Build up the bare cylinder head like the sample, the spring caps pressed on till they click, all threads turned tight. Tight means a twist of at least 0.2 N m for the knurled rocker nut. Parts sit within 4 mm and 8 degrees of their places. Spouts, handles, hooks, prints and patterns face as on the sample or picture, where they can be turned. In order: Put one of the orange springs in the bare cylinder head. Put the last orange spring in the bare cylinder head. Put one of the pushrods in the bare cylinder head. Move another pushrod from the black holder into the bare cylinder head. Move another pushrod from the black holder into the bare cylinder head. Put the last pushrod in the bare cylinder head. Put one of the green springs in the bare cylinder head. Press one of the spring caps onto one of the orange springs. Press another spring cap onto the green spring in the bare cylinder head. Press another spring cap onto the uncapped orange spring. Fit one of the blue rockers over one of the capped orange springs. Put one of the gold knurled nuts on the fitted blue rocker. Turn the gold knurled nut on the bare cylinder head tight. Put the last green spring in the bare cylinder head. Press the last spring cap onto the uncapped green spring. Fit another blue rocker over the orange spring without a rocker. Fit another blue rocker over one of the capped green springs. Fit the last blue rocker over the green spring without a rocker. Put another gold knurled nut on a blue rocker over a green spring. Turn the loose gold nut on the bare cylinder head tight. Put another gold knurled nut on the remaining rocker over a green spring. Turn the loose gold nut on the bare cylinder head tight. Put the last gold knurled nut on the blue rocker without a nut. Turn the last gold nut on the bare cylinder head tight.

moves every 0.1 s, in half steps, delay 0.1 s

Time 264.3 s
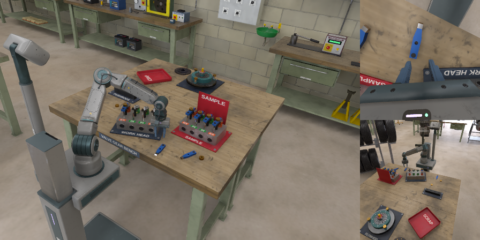C533 R487756581500600500401500515040e404668595

R508544480500524500500e522530518
R501528494500510500500e508518513
hold
hold
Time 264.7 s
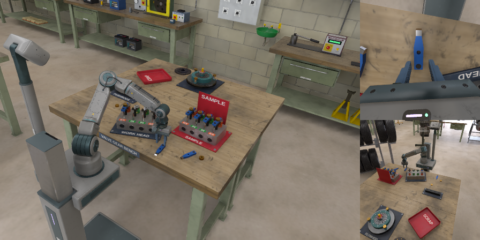C533 R489764577500600500406500533040e410674599

hold
hold
R504512501500508500500
R507526505500514500500
R507536505500512500500
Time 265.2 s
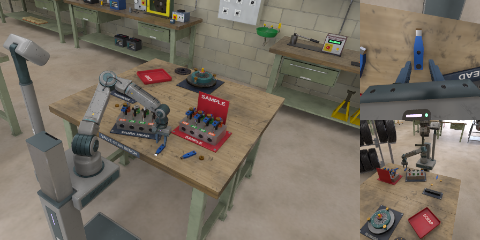C533 R489765577500600500406500535040e411675600

R505540503500508500500
R502534502
R500524500500502498500
R500512498
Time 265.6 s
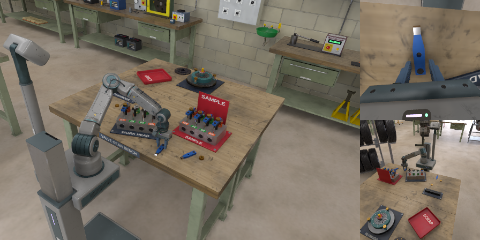C533 R490773578499600500409499541040e414679602

R498504500500500500500
hold
hold
R500502500500500500474
